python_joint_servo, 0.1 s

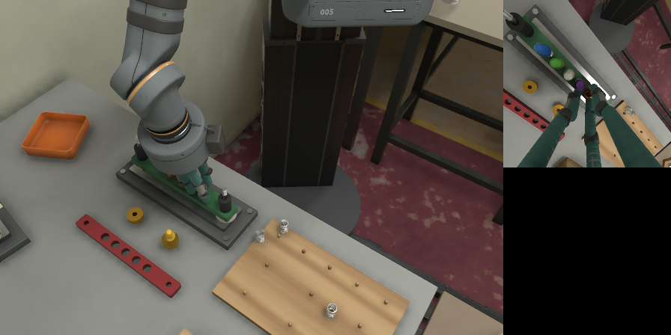R joints 43 -10 49 106 -9 43 -98, 438 -270 75, -16 13 -98, -77 60 21, 23. Torso joints 841. Base. Camera 940 -192 737, -64 2 -77, 3 100 0
arm.servo_j([0.746, -0.170, 0.857, 1.848, -0.161, 0.752, -1.711])
arm.gripper.move(0.023)
torso.move(0.841)
base.move(0.000, 0.000, 0.000)

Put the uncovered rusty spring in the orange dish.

arm.servo_j([0.745, -0.171, 0.854, 1.852, -0.159, 0.748, -1.710])
arm.gripper.move(0.021)
